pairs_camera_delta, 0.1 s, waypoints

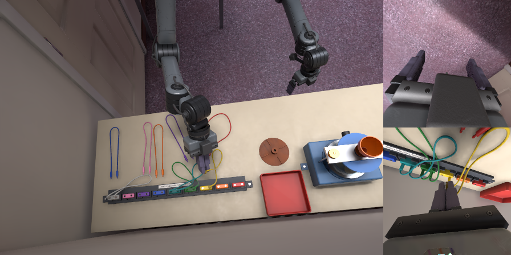R 40 132 774, 14 88 46, 89 -31 34, 7. L 496 -191 1094, 12 35 93, -89 45 -5, 94. Base. Camera 1638, -12 -35 -93

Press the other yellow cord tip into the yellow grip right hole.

R: position x=-12 y=+42 z=-8 rotation rx=+4.4 ry=+20.2 rz=+9.8 grip=-6 | L: position x=-1 y=+0 z=-1 | base forward=+0 left=+0 turn_left=+0.0
